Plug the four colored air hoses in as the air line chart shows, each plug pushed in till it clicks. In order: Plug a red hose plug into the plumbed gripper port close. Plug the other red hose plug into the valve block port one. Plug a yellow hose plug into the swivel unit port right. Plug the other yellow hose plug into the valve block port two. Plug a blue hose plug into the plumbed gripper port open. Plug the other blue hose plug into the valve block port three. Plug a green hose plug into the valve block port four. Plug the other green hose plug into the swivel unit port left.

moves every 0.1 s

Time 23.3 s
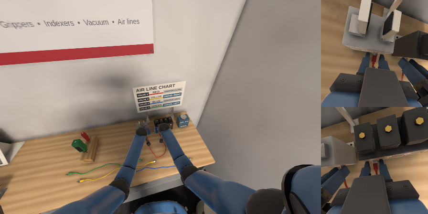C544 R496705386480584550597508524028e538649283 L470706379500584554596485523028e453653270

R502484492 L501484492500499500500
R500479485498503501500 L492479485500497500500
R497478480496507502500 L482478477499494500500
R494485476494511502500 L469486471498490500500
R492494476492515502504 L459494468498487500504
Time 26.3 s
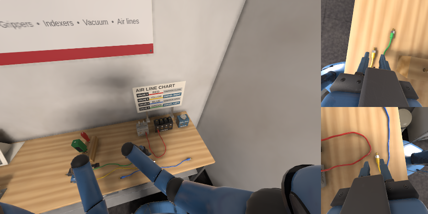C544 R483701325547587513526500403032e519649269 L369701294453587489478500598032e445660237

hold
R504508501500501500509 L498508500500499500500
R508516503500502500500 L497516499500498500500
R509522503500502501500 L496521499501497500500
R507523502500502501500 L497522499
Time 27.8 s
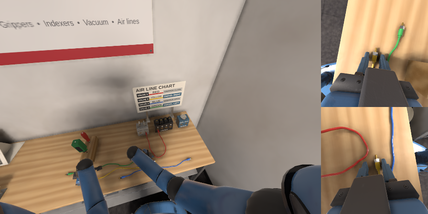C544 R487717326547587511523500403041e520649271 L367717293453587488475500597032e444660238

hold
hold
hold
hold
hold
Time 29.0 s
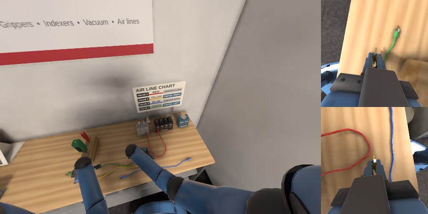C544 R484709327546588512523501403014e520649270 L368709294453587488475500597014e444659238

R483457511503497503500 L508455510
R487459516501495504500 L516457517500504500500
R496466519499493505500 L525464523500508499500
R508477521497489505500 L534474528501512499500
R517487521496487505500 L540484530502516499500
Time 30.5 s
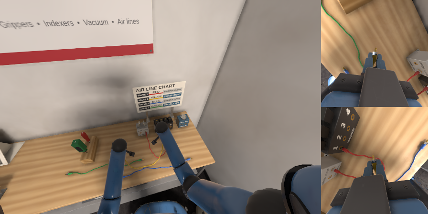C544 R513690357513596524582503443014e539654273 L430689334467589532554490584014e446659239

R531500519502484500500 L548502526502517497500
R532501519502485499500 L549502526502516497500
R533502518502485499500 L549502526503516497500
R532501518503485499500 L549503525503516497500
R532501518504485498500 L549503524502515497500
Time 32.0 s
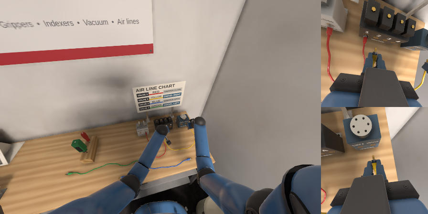C544 R566695389499587549597488523014e557652280 L508694375507585552595478523014e466649273

R502513515 L504513516
R496508508 L496509510
R497501502
hold
hold
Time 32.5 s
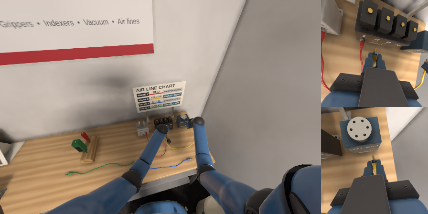C544 R566697392499587550596487523014e558651283 L508697378507585552595478523014e468647277

hold
hold
hold
R499510506 L498511506500501499500
R498520511 L497520511
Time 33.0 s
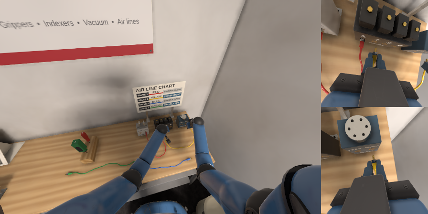C544 R566701394499587550596488523014e558650285 L508701380508585552595477523014e467646278

R497520513 L496520512
R497514511 L497515512
R498507509 L498508510
R499502506 L498501508
R499499506 L497498507
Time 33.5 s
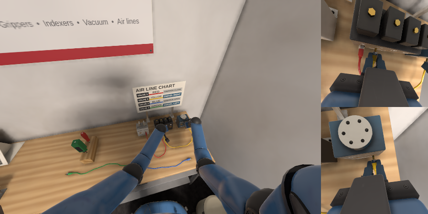C544 R564706399499587550596488523014e558647290 L506706385508585551595477523014e468643283

R498499506 L497498510501500500500
R498499507 L497497513502500501500
R498498510501500500500 L497497514
R498497512502500501500 L496496515503499500500
R497497514503500501500 L496496517504499500500
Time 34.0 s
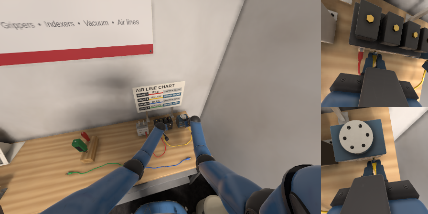C544 R563706403498587549596488524014e557645296 L506706389508586550595478523014e469640288

R497496514 L496496518
R497496515 L497496515
R497496517504500500500
R497496517 L497495515
R497495514 L498496511
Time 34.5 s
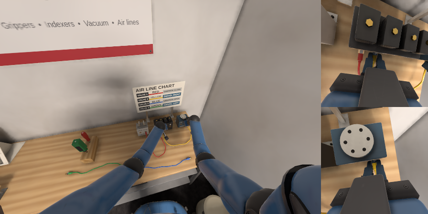C544 R563706404498587549597489523014e557643298 L505706390508586550595478523014e469639290

R498495513 L499498507503499500500
R499497507503500500500 L500499504
R500499502502500500500 L500500502501500499500
R500499501
L499500502501500500500
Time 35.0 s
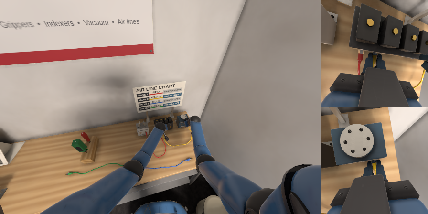C544 R564706402499587550597488523014e558645294 L506706388509585551595477522014e469641287

hold
hold
L500500500500500500500 B500500500
L500500500
hold
R499499502
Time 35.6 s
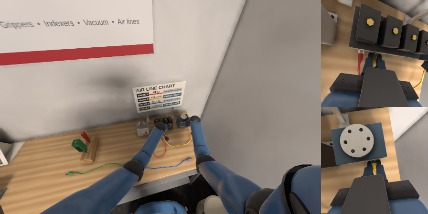C544 R564706402499587550597488523014e558645294 L506706388508585551595477522014e469641286

R499499502500500500514 L500500501500500500514
R499500501
hold
hold
R500498500 L500497499
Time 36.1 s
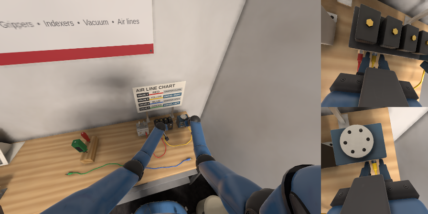C544 R564706402499587550597488523028e558644294 L506706388508585551595477522028e469641286

R500491497 L501490496
R501483491500501501500 L500483490500499499500
R500478482499504501500 L495478482499497499500
R499479474497509502500 L487479474497493498500
R496487468496515503500 L477487467495487497500
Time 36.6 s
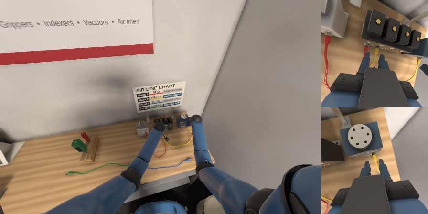C544 R564697395501588548598490516028e557649287 L504697380507586550593476528028e466646278

R494495465495520503504 L468496462494483497504
R494499465495522503500 L465500461494481497500
R494500465496522503500 L465501461494481497500
R495500465497522502500 L466501460494481498500
R495500465497522502500 L466501460494480499500
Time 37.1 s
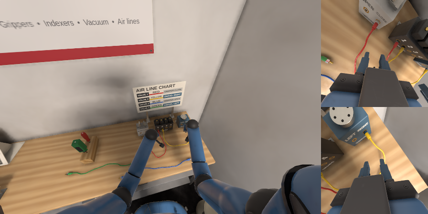C544 R560696374514591538596496473032e553654274 L484696357496591540574476563032e457655262

R495500465497522502500 L466500460494480499500
R494500465498523501500 L465500459494480499500
R494500466499523500500 L465501459494479499500
R494500466500522500500 L465501459494478500500
R495500466500522500500 L466500459495478501500
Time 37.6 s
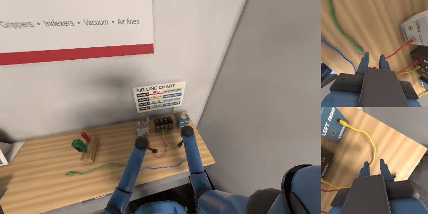C544 R557696355527592528576497435032e551658262 L465696335484595527544482588032e450659247

R495500466500522499500 L466500459495478502500
R495500466501522499500 L466500459495477502500
R494500465502522498500 L465501459495476503500
R494500466502521498500 L466501458494476504500
R495501467503521498500 L468501457494476504500
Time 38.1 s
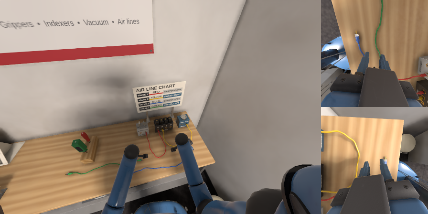C544 R554695336539590517543498410032e551659252 L446696312472596508502492600032e446660233

R497503469503520497500 L471503457494476504500
R498507475503516497500 L478507463495480504500
R499514487 L489513477496489503500
R500516496500502500500 L497515489496496501500
R501509500
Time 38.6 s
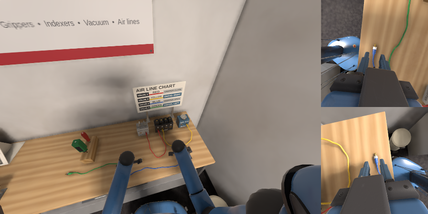C544 R553701328545588513526501403032e553660246 L439701299468594493479500598032e444659225

R500503501 L500502500
hold
hold
hold
R504507500500501500500 L497508499500499501500
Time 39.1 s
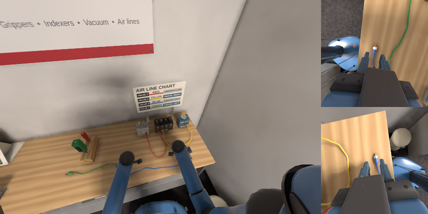C544 R553702328545588512526501403032e553660246 L439701299468594493479500598032e444659225

R508516500500502500500 L495517499500498501500
R508521499500502500500 L494523500
R507522498499502500500 L494524500500499500500
R504520499 L496521499
R501517500 L499517499
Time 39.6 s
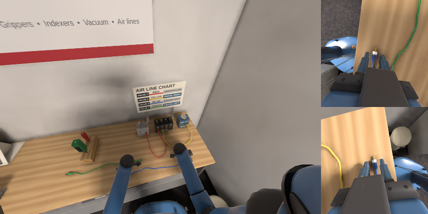C544 R557713327545589510522499403032e553660245 L436713298467594492476500597032e444659224

R500514500 L500514500
R500510499 L500510500
R500505500 L500505500
hold
L500500500
R500500500500500500468 L500500500500500500468
hold
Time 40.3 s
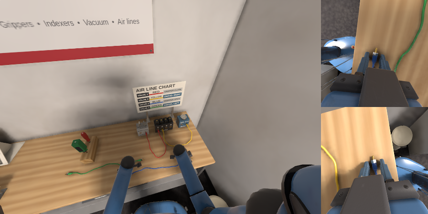C544 R557717327545589510522500403032e553660245 L436717298467594492476500597032e444659224

hold
hold
hold
hold
hold
hold
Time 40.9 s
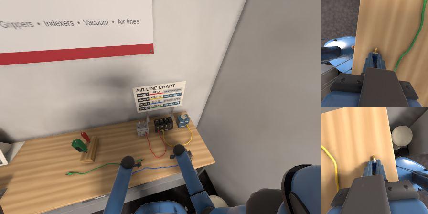C544 R557717327545589510522500403014e553660245 L436717298467594492476500597014e444659224

R498487501 L502487504501500500500
R494472503 L504473509502500500500
R489462507 L506463517503501500500
R486458511500499500500 L509459525503503500500
R481461518499492501500 L513462532503509498500
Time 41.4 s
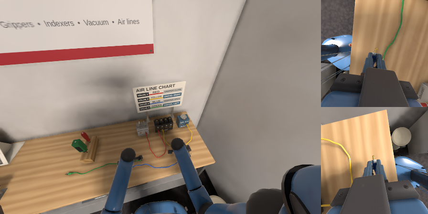C544 R551699331545589512525500403014e552659249 L440700307467594498480495598014e445659230

R478469523497484503500 L515469537503516496500
R478481525497478505500 L514480536502522495500
R480490525497475505500 L513489533501525496500
R482495524498474504500 L513494530501525497500
R483497524499473504500 L513497529501525497500
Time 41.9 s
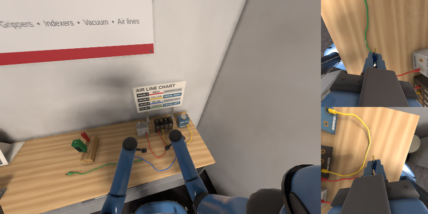C544 R540692345530593523565499424014e549658258 L447692326477596513523493597014e447659242

R483498525500473503500 L513498529502526497500
R483499525500473502500 L512498529502526498500
R483499525501473502500 L512499529502526499500
R483500525502473502500 L512500529502527499500
R483500524503474501500 L512500529503527500500
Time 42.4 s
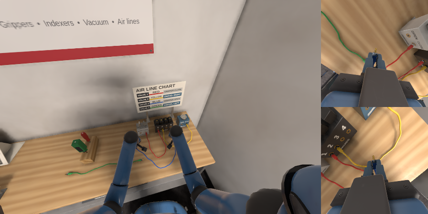C544 R531691359511593535594502466014e547657263 L454692342489596525567489573014e449658251

R483500524503474500500 L513500529504526500500
R482500525504473499500 L513500529504526501500
R482501526505473499500 L512501529504526501500
R482504528506475499500 L511504532505526502500
R483507529506478499500 L509507533505523502500
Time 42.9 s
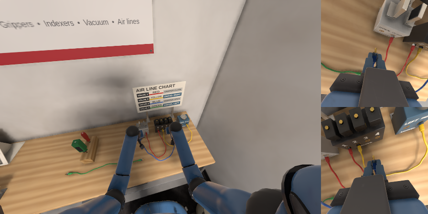C544 R521693374493589544599501515014e546655271 L461693359501594534594487531014e449656261

R488511524504486499500 L504512526503514501500
R494514517 L499514518
R498509509 L498509509
L499502502
hold
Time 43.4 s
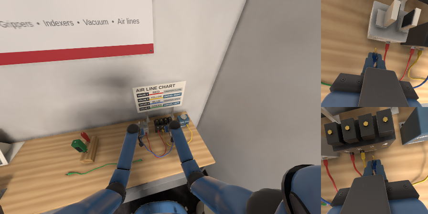C544 R518697380490588545597500523014e545653276 L461698366504593536596487523014e450654266

hold
R500500499
hold
hold
R499510506500500501500 L498510506
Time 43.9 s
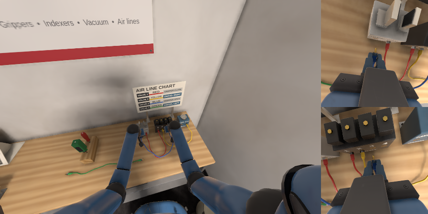C544 R518698380490588545597500523014e545653276 L461698366504593536596487523014e450654266

R498520512 L497519512
R498520513 L497520513
R497514512 L498515512
R498508509 L498508510
R498501507 L498501508
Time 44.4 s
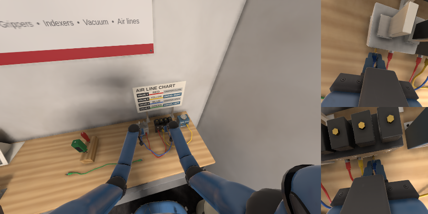C544 R517706387489588545597500523014e544650282 L459707373504593536596487523014e450652271

R499499505 L498498508
R499499506 L497498509
R499499508501500500500 L497498512501500501500
R498498510 L497498514502499501500
R498497513502500500500 L497498514503499501500
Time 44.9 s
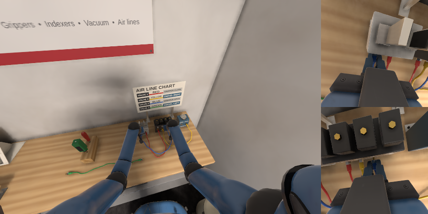C544 R516706390489589545597500524014e542649287 L458706377503594535596488524014e449650278

R497497515503500501500 L496498516
R497497515 L496497516
R497496516 L497497514504500500500
R497496517504500500500
R497496515 L497496514
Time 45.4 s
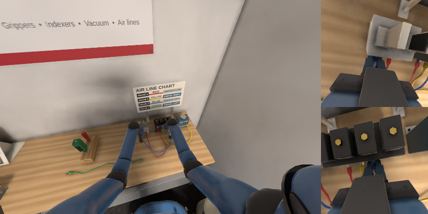C544 R515706393488589545597501524014e542647291 L458706378503594535597488523014e449649279

R497495515 L498497510503499500500
R498495514 L499498506502500500500
R499497508503500501500 L500499503501500500500
R501499503502500500500 L500500501500500500500
R500499502 L500500501
